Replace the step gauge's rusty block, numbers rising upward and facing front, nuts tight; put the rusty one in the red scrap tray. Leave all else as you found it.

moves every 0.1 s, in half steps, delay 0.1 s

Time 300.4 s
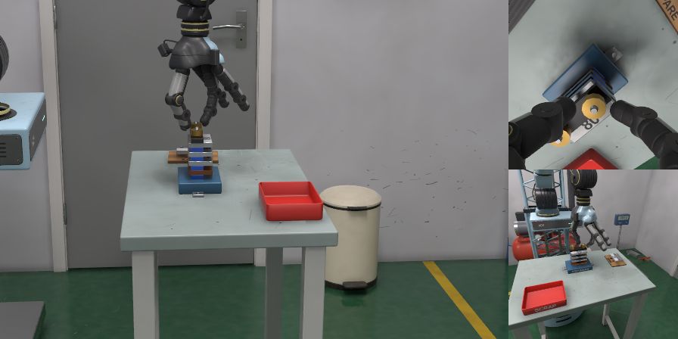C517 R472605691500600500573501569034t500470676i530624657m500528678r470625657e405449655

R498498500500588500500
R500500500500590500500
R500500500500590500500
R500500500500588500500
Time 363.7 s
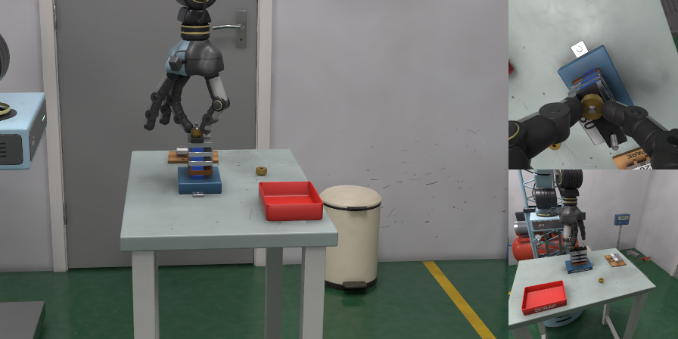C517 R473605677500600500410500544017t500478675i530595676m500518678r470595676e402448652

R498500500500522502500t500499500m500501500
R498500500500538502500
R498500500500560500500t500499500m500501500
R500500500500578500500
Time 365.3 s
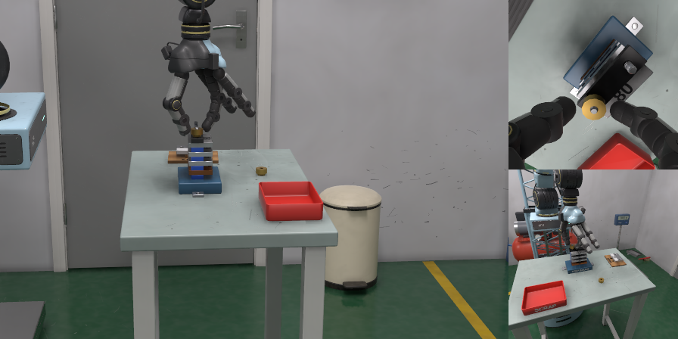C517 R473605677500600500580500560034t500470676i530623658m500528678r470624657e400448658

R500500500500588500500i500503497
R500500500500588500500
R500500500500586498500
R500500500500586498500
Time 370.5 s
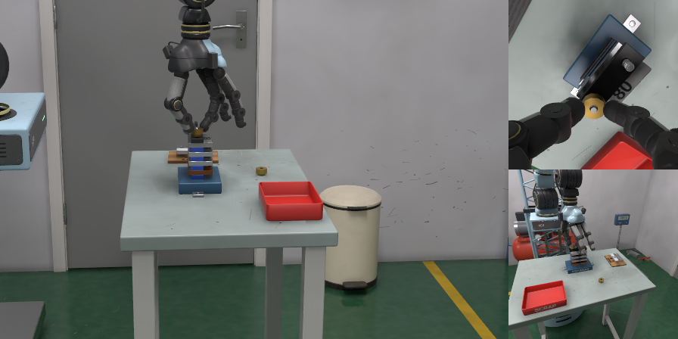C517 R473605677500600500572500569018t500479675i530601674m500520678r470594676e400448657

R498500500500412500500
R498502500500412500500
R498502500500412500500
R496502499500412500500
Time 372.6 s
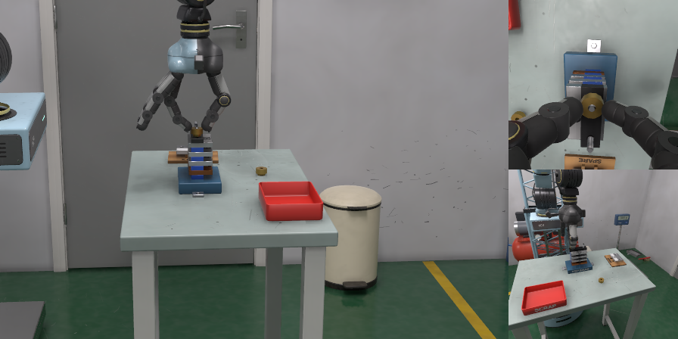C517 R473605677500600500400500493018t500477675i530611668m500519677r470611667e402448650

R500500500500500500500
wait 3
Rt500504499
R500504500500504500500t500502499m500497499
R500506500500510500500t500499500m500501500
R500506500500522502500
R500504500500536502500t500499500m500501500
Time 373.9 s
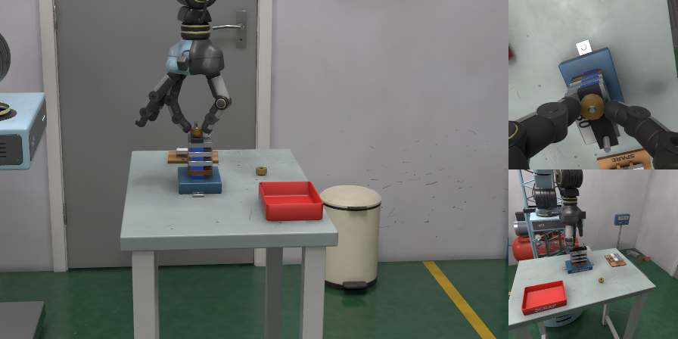C517 R473605677500600500406500535023t500475676i530611668m500521678r470611667e402448651

R500500500500590500500i500510493m500505500r500510493
R500500500500588500500t500498500i500509493r500510492
R500498500500588500500i500506495r500507494
R500498500500588500500t500501500i500504496r500504496
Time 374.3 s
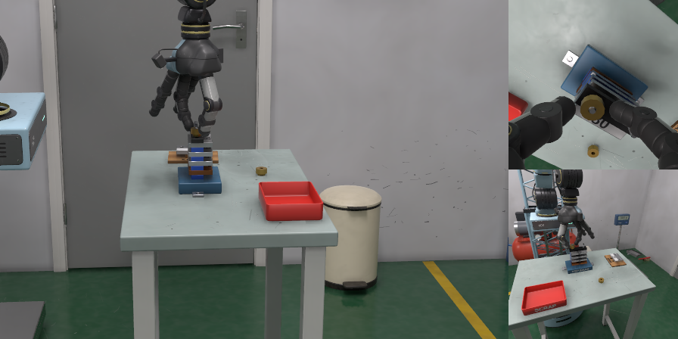C517 R473605677500600500448500585034t500470676i530620661m500527678r470620661e401448653

R500500500500588500500r500503498
R500500500500588500500i500502498
R500500500500590500500
R500500500500590500500
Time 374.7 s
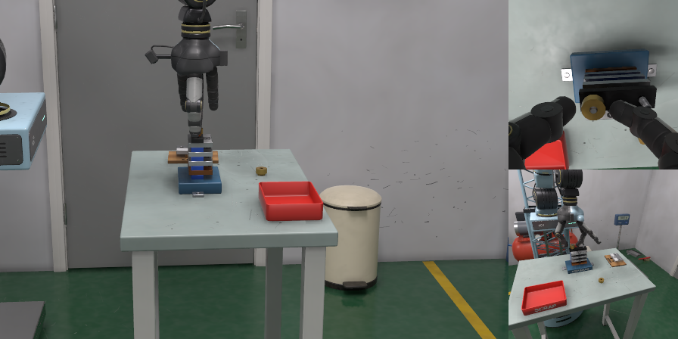C517 R473605677500600500510500600034t500470676i530621661m500527678r470625657e401448655

R500500500500588500500i500505496
R500500500500588498500
R500500500500588498500i500503497
R498500500500588500500
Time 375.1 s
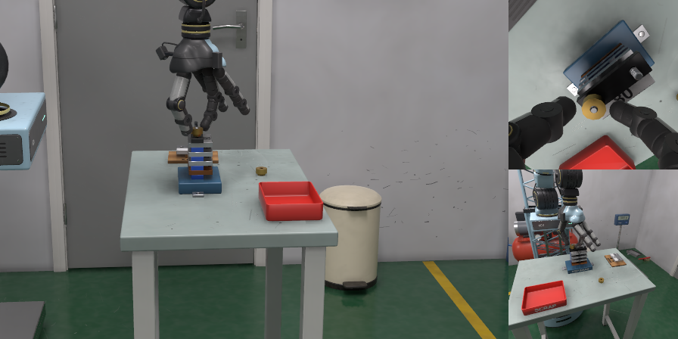C517 R473605677500600500569500573034t500470676i530624658m500527678r470625657e400448657

R500500500500588500500
R500500500500590500500
R500500500500590500500
R500500500500588500500
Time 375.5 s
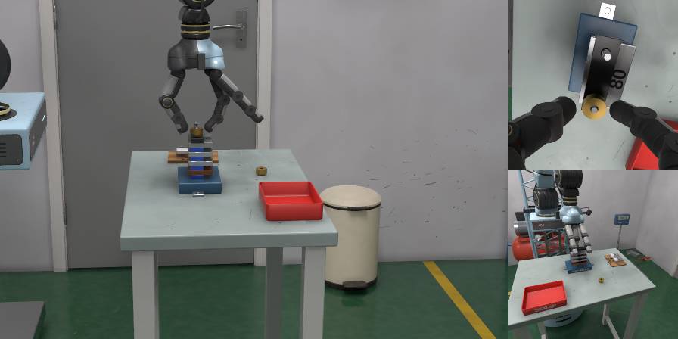C517 R473605677500600500599500516034t500470676i530625657m500527678r470625657e400448658

R500500500500588500500
R500500500500588500500
R500500500500588500500
R500500500500588498500e492500517
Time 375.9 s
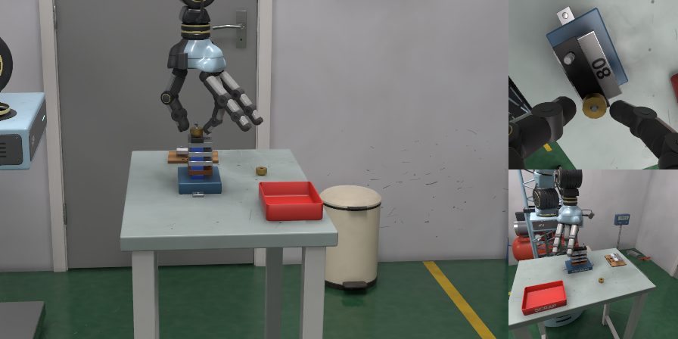C517 R473605677500600500588500453034t500470676i530625657m500527678r470625657e399448661

R500500500500588498500
R500500500500588500500
R500500500500590500500
R500500500500588500500
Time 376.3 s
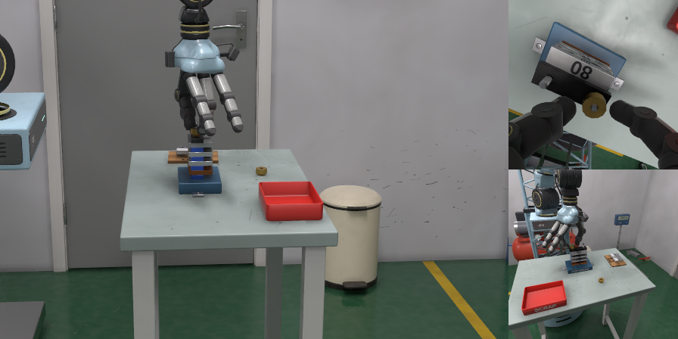C517 R473605677500600500541500409034t500470676i530625657m500527678r470624657e398448664

R500500500500588500500
R500500500500588500500
R500500500500588500500
R500500500500588500500
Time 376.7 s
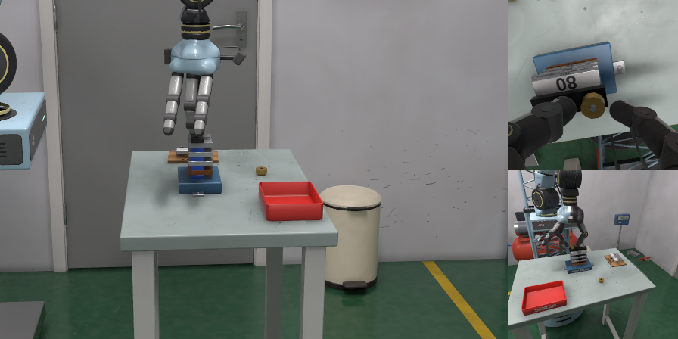C517 R473605677500600500477500403034t500470676i530625657m500527678r470624657e397449666

R500502500500590500500
R500502500500592500500
R500502498500586500500
R500500498500554500500
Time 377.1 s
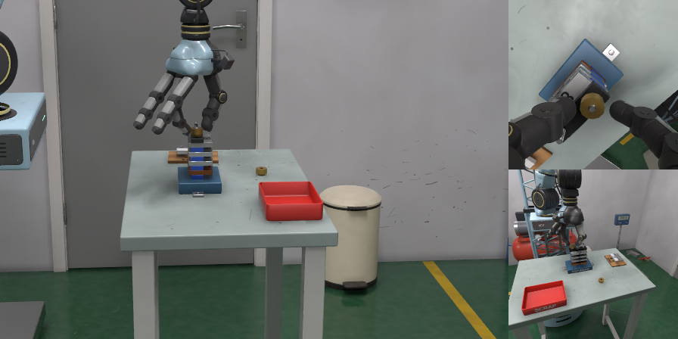C517 R473605677500600500422500437034t500470676i530625657m500527678r470624657e397449670

R500500500500520500500
hold
hold
R500500500500498500500t500501500m500499500
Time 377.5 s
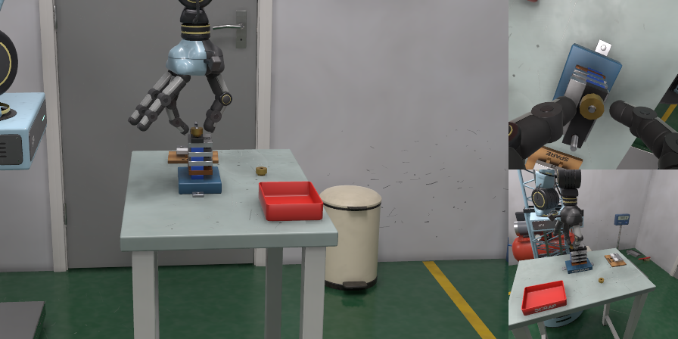C517 R473605677500600500409500458034t500470676i530625657m500527678r470624657e397449671

R500500500500496500500t500505500m500495500
Rt500508500m500492500
R500500500500496500500t500504500m500497500
R500500500500494500500t500503499i500498502m500495498r500499501
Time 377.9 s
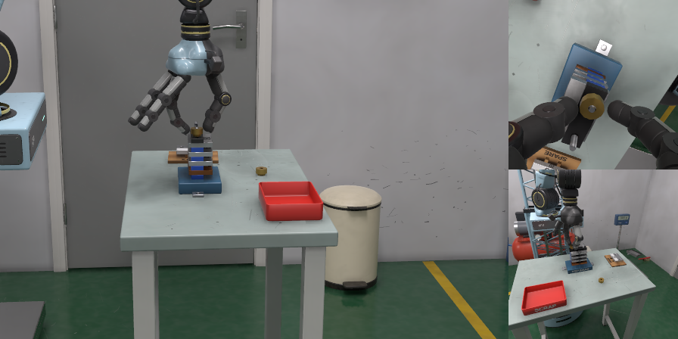C517 R473605677500600500410500457027t500474676i530625657m500524678r470624657e397449671

R500500500500490500500t500506498i500493506m500491497r500496504
R500500500500480500500m500490497r500492506
R500500498500468500500t500504498i500492506m500494498r500492507
R500498498500444500500t500505499i500492506m500493498r500492506
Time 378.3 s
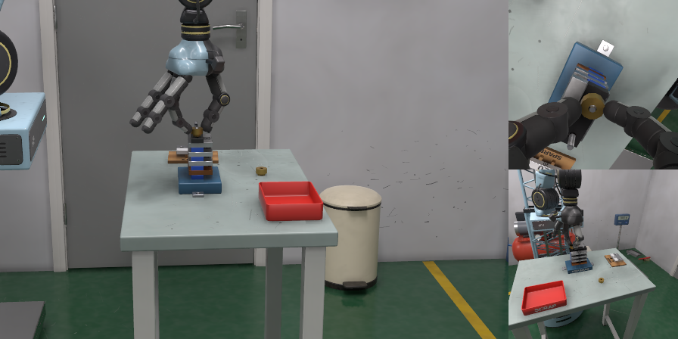C517 R473605677500600500414500449021t500476675i530620661m500520677r470621660e397449671

R500498500500422500500t500506498i500492506m500491497r500492506
R500498500500410500500t500507498i500492505m500489496r500492506
R500498500500410500500t500508497i500492505m500488495r500497502
R500498500500410500500i500492505
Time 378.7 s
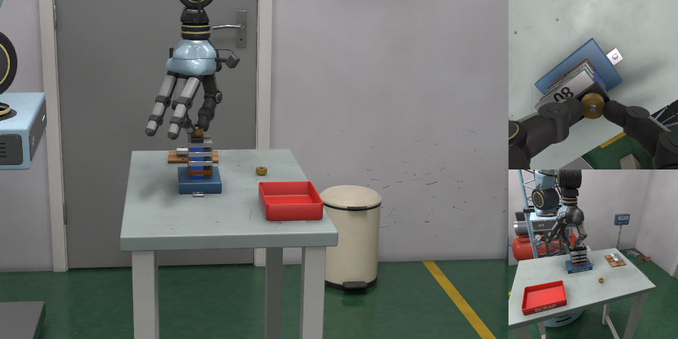C517 R473605677500600500450500413019t500477675i530611668m500520677r470608670e397449668

R500500500500410500500t500509497i500492505m500486495
R500500500500412500500i500492505r500499501
R500500500500412500500i500493504r500497502
R500500500500412500500
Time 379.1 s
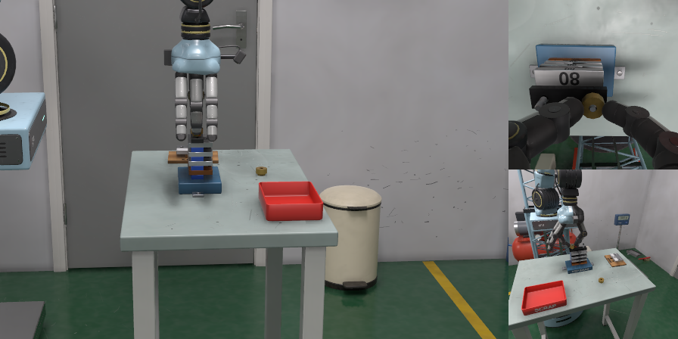C517 R473605677500600500513500401018t500478675i530602673m500519677r470608670e398449664

R500500502500412500500i500498501r500499500
R500500502500412500500
R498500500500410500500t500507498i500499500r500499500
R498500500500410500500r500496502
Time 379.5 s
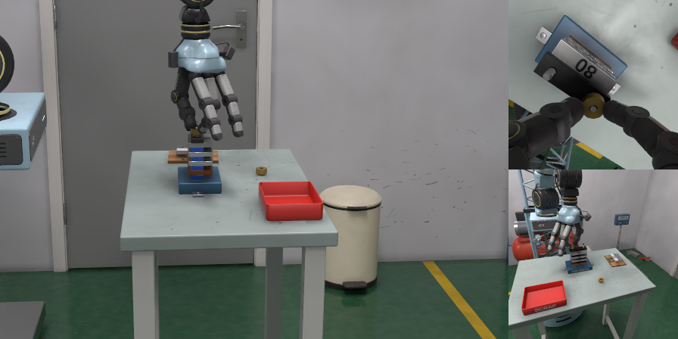C517 R473605677500600500570500429017t500479674i530598676m500520677r470605671e399448662

R500500502500412500500i500499500r500494503
R500502502500412502500i500498501r500494503
R498502502500410502500
R498500502500410500500r500495502
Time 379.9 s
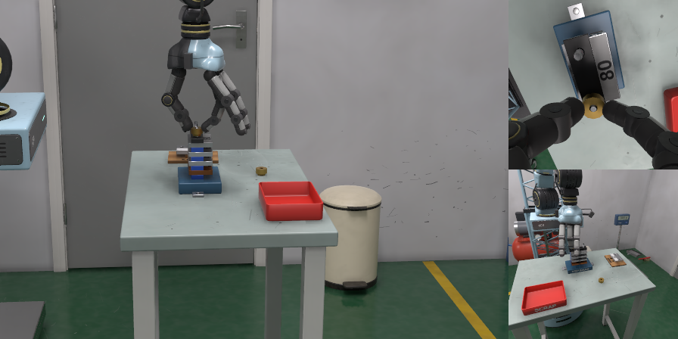C517 R473605677500600500599500487017t500479675i530596676m500520677r470601674e399448659

R498500502500412500500
R498502502500412500500
R498502500500412500500t500504499i500500499m500489496
R498502500500412500500t500501500i500505497m500495499r500504498
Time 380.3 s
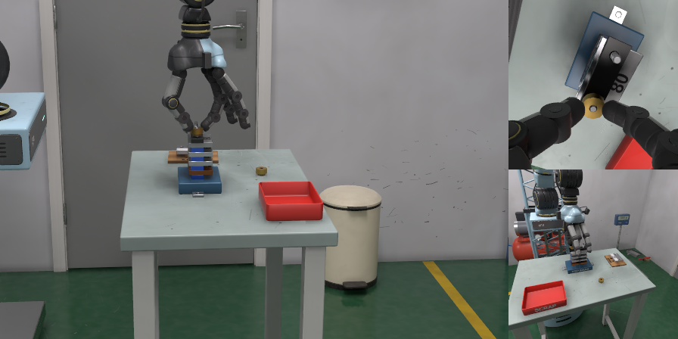C517 R473605677500600500587500550017t500479675i530595677m500519677r470596676e400448657

R498502500500410502500i500510495r500509496
R498502500500410502500t500501500i500512494r500511494
R498504500500412500500i500510494r500510495
R496504499500412500500i500507496r500507496
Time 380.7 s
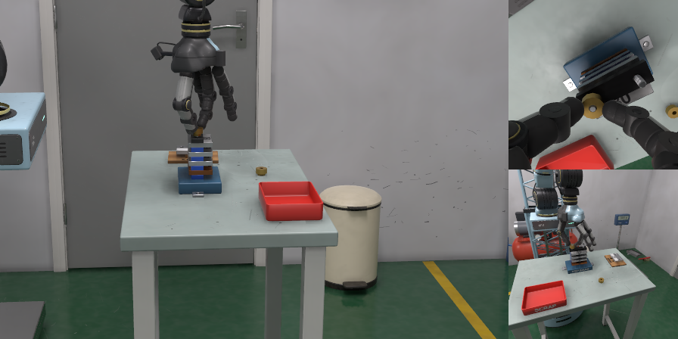C517 R473604677500600500538500592018t500478675i530603672m500519677r470603672e400448655

R498502498500412500500i500505497
R498504498500412502500r500502498
R498504500500410500500e504502499
R498504500500410500500
